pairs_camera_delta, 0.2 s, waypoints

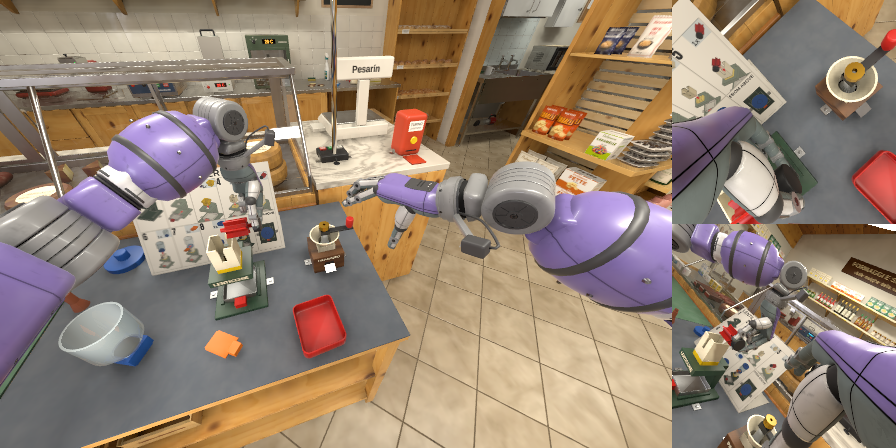R 66 -5 429, -38 48 79, -70 -70 9, 96, tips 15 -12 123, 21 106 124, 4 106 125, -13 107 122. L -186 -4 524, 11 99 8, 14 6 -99, 17, tips 17 -24 124, 16 -67 125, 6 -45 63, -10 -43 56. Base. Head 0 41. Camera 597, 0 -75 -66

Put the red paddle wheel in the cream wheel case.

R: position x=+1 y=+1 z=+0 rotation rx=+0.0 ry=+0.9 rz=+0.0 thumb thumb_x=+0 thumb_y=+0 thumb_z=+0 index index_x=+0 index_y=+0 index_z=+0 ring ring_x=+0 ring_y=+0 ring_z=+0 | L: position x=-15 y=+6 z=-15 rotation rx=-8.9 ry=+17.8 rz=+16.0 grip=-15 thumb thumb_x=+2 thumb_y=-33 thumb_z=-12 index index_x=+5 index_y=+32 index_z=-14 middle middle_x=+0 middle_y=+0 middle_z=+0 ring ring_x=+0 ring_y=+1 ring_z=+1 | base forward=+0 left=+1 turn_left=+0.0 | head pan=-0.5 tilt=-0.7
